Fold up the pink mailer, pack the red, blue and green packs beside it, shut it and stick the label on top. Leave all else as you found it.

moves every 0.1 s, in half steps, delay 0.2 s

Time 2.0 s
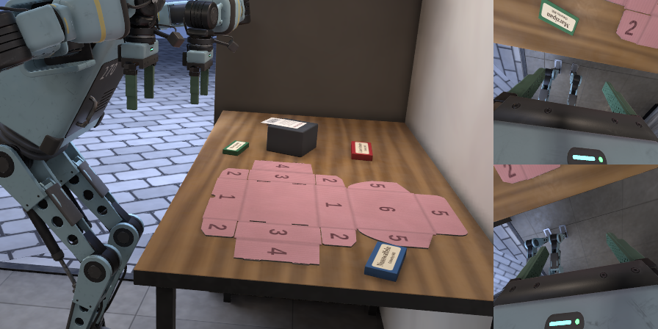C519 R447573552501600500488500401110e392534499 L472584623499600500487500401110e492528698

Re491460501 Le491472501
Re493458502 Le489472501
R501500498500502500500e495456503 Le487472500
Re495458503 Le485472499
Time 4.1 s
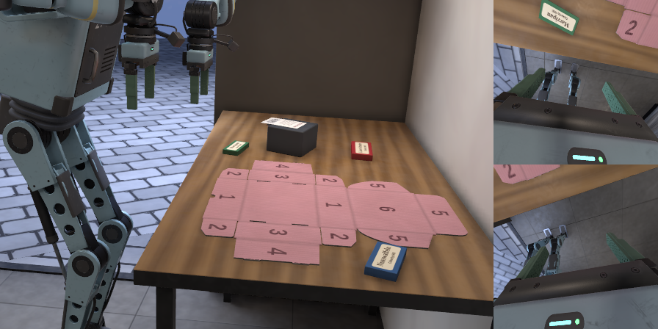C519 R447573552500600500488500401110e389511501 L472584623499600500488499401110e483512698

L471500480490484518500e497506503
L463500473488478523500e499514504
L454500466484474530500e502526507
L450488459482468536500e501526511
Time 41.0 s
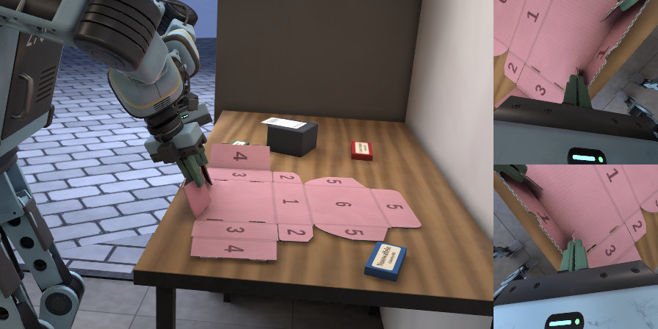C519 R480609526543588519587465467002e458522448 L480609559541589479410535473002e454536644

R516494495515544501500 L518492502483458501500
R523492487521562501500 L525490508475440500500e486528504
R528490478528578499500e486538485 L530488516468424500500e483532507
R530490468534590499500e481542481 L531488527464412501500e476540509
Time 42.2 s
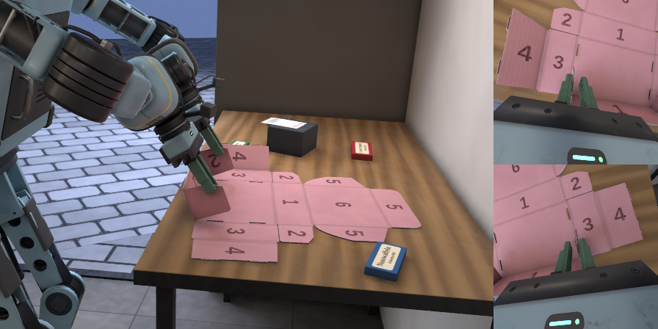C519 R489605512555583497493501400016e449539439 L490605572555583498499499400016e444551648

R490474499502504501500 L491474503498496499500
R487452496503506503496 L489454507497494501496
R523460482502504513500 L524462516498496512500
R565484469501500523492e505460485 L567484526500500525496
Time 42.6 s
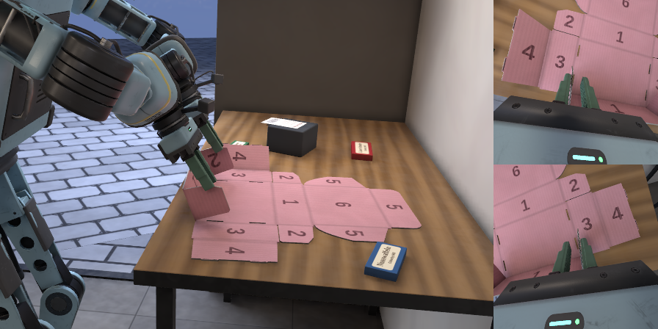C519 R487599511555584497491502400020e449537438 L489600573555584499501498400016e444550649

R586498461503496530500e509462492 L591498532502502532500
R587504459502496532489e510472501 L590504534502504532497
R578518456502496532500e512488514 L582520539502504532500
R570532453502496532493e513500523 L574534545501504530500
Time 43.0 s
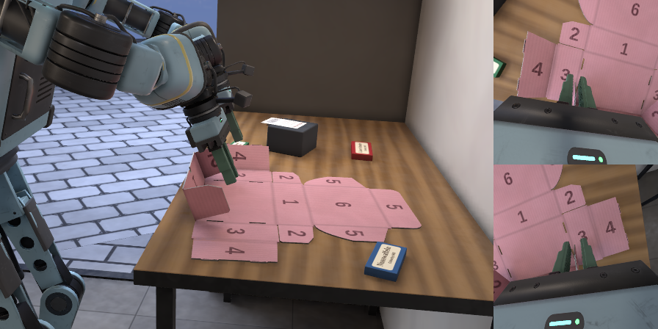C519 R506598502533594498492501400008e451530436 L508598580533594499500499400008e450543648

R560550450503496530500e516514535 L565550546501504530500
R556556451501496528495 L560556547501504528493
R548548457501496523500 L552548540503504524500
R537544464501498521500 L541544535502502520500
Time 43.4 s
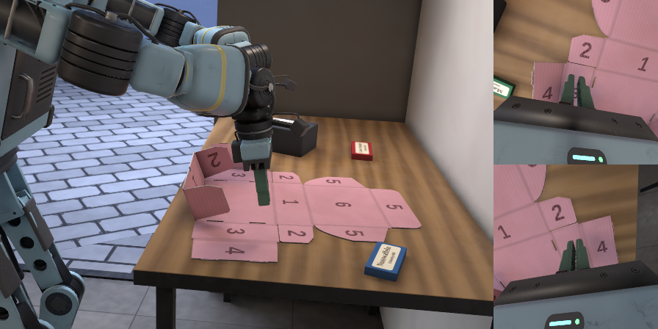C519 R517607493514599500494500400000e454532444 L520607589514599499498499400000e455541639

R534538467500498519500 L536538533503502518500
R525526476500498513500 L525526525502502513500
R510512489 L511512510
hold
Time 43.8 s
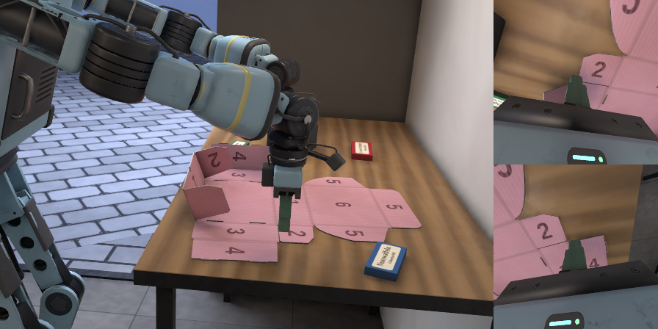C519 R525616486500600500496500400000e457536456 L528616595500600499496499400000e459542626

L497500501
R500500500
hold
hold
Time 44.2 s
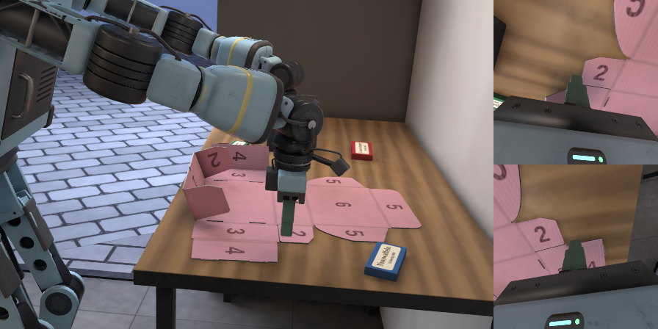C519 R525616486500600500496500400000e457537456 L528616595500600500496500400000e459542625

hold
L502500501
hold
hold
hold
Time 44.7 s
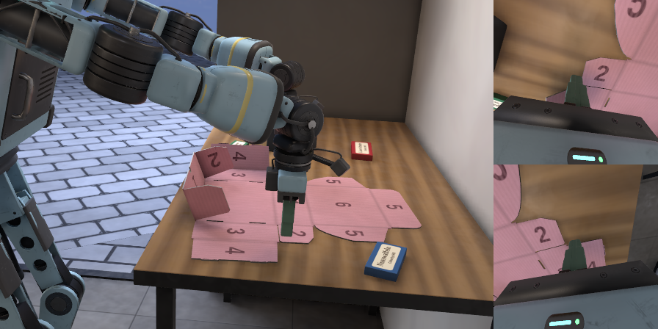C519 R525616486500600500496500400000e457537456 L528616595500600500496500400000e460542625

R508522507499496496500 L494520504500496500500
R517542514500494494500 L489538509500492500500
R512542514499496496500 L489542507
R505526510 L498526499
R500514513 L501512485
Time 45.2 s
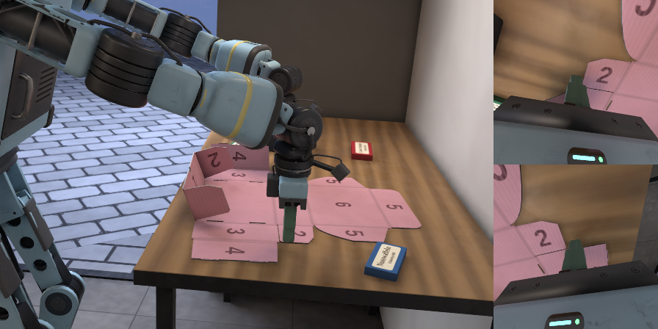C519 R527622488503600500499500400000e458540462 L527622597500600500499500400000e458545625

R500506519 L499506479
R500504519502500501500 L499506479497500501500
R501504517508498501500 L499506485493500502500
R500502513521498499500 L500504487479500499500
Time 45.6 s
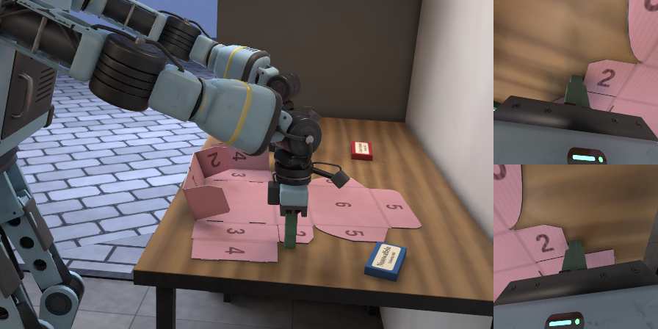C519 R527623490503600499499499400000e458541465 L527623595500600500499500400000e459546622

R501500511536500499500 L500502487465500499500
R500498513546500500500 L498500487454500500500
R502494513547500498500 L499498485453502502500
R502482513534500499500 L499486485466502501500
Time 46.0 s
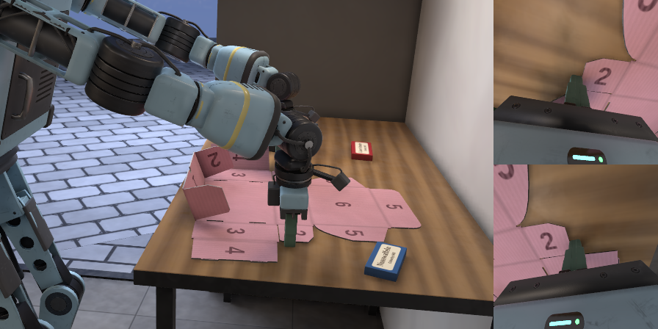C519 R527623491503598521499521402000e455543459 L527622594500598479500479402000e456548628

R500468513519500500500e496490473 L499472483479500499500
R500456519 L500458481e499486523
R499456523504500499500 L499456477
R499460529 L500458473
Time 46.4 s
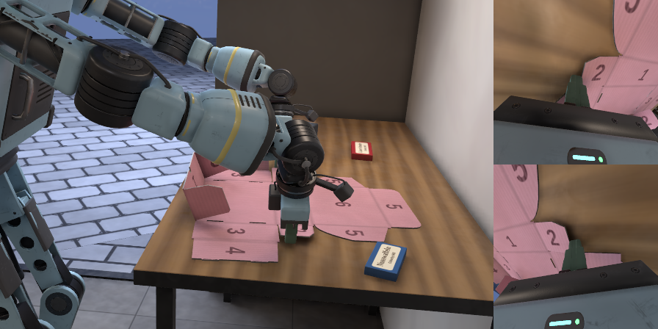C519 R527618492504593536499536407000e454542453 L527618593500593463500463407000e455548633

R499470523 L499470477
R501502492506498500500 L499502508494502500500
R501534458508500501500 L501534542491500501500
R498552461510500501500 L500552540491500501500
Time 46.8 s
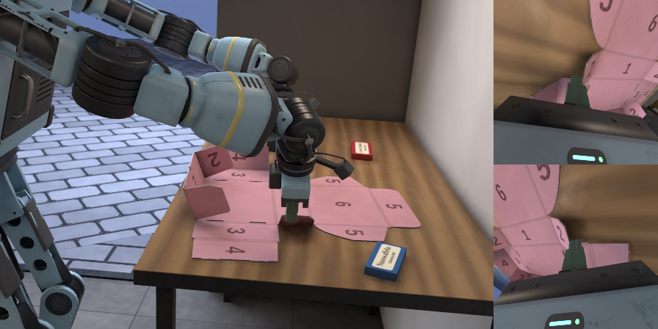C519 R527611496504593537500538407000e454541451 L527611589500593462499462407000e455546634

R501544490511500499500 L499546510492500499500
R501522517509500499500 L498522480490500499500
R500492538507500498500 L501492465492500499500
R499472542504500499500 L500472460
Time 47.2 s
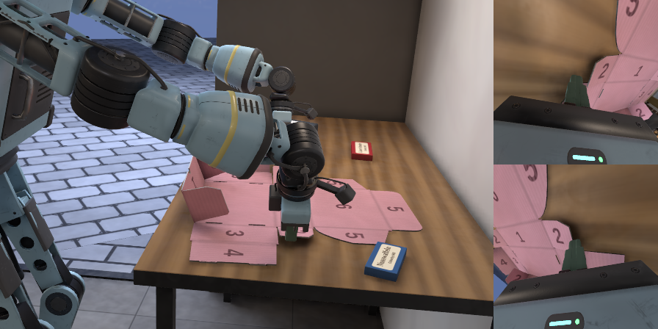C519 R527621490503590544499544410000e453546454 L527620594500590456500456410000e454550631

R498466537 L498464460
R500464538496500501500 L500464460504500499500
R500466544489500501500 L502466456511500499500
R500474546485500501500e518474516 L500474454513500500500e516480484
